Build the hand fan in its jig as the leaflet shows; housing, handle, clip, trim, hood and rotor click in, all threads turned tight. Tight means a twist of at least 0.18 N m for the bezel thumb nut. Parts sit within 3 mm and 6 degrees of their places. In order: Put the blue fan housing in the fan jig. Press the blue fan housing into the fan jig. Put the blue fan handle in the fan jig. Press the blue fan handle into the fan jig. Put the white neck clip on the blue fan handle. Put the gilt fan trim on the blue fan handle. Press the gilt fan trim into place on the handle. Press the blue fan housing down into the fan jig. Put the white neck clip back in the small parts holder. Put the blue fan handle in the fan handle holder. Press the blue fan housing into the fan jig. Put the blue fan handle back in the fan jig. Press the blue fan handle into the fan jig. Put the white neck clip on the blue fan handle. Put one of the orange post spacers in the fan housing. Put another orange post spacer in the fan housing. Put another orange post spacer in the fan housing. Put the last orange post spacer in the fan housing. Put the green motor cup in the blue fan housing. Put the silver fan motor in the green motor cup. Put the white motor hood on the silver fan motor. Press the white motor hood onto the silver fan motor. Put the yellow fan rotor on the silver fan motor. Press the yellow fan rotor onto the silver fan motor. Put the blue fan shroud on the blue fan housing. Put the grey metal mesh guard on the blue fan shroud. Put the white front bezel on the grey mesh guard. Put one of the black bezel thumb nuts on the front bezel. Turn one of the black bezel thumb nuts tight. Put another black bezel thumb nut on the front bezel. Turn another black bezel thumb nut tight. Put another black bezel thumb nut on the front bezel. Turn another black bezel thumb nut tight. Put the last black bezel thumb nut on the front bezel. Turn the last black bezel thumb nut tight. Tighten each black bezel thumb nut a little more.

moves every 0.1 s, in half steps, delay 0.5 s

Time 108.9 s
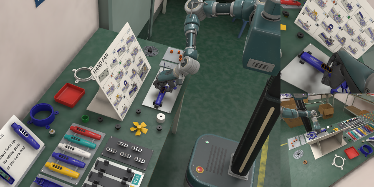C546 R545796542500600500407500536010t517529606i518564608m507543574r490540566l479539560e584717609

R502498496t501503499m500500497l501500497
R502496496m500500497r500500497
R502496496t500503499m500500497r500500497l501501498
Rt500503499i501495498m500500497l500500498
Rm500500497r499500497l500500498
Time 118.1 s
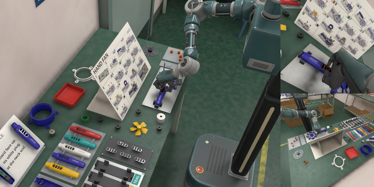C546 R545796542500600500407500536005t518532606i518561607m507543570r490540563l479539556e584718609

hold
hold
Rt500501500i500497499
Rt500501500i500499500
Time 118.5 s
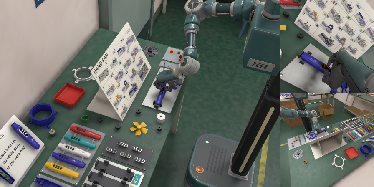C546 R545795542500600500407500536005t518532606i518561608m507543566r490540560l479540553e584717609

Rt500499500i500501500
Rt500498500i500502500
Rt500497500i500503500
Ri500503500m500499504r500500502l500499502
Rm500500506r500500504l501498503
Rm500499507r500499503l501498503
R501498498i499501500m499500505r500500502l501498503
R501492498r500500502l500500502
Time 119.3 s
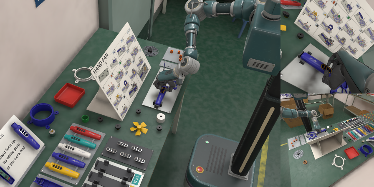C546 R545795542500600500407500536008t518531606i518562608m507544565r490541558l478541553e584717609

R501488498m500500502r500500502l500500502
R503488499r500500502
R503492499r500500502l500500502
Rr500500502
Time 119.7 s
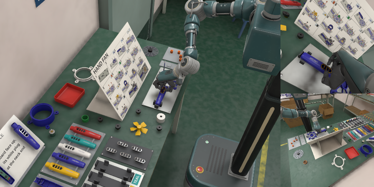C546 R545795542500600500407500536010t518529606i518565608m507543572r490541562l479539556e584717609

hold
hold
hold
hold
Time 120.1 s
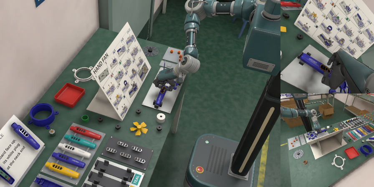C546 R545793542500600500407500536010t518529606i517566608m506543574r490541564l479538558e584717609

Rt500504500i501495500
Rt500505500
Ri501494500
Ri501494500
Ri500495500
Rt499501500i500494500
Rt500502500i501494499
